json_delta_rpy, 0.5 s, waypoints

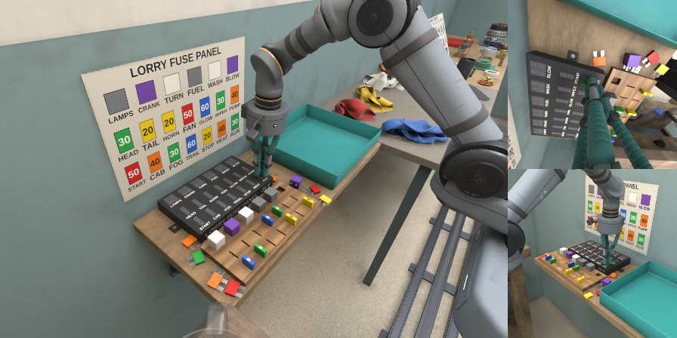R 640 21 61, 1 1 -100, -49 -87 -2, 11. Base. Camera 265 519 542, 50 -62 -61, -76 -65 3

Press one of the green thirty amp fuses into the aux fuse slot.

{"arm": {"position": {"x": 0.2, "y": 0.0, "z": -15.8}, "rotation": {"roll": 0.0, "pitch": 0.6, "yaw": 0.2}, "grip": 0.05}, "base": {"forward": 0.0, "left": -0.2, "turn_left": 0.0}}
